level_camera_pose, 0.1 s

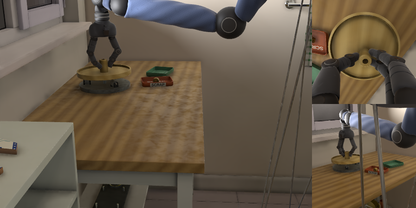R -220 371 1729, 0 100 0, -97 0 -26, 23, tips 0 -23 176, 15 22 177, -15 23 178. Base. Camera 1255, 0 30 95, 100 1 0
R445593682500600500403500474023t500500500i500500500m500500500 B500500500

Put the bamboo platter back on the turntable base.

R445596682500600500403500474009t500517493i500488496m500485495
